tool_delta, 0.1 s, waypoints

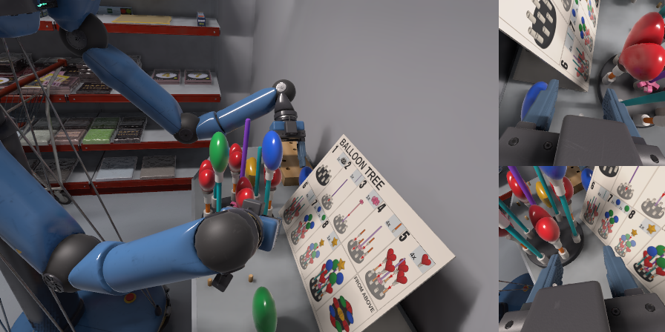R 45 412 458, 27 55 79, 95 0 -32, 58. L 145 462 762, 11 72 -69, -99 0 -16, 63. Base. Camera 622, 3 53 85, 100 -6 0

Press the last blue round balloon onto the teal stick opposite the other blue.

R500501500 L498486489500498500500 B500500500
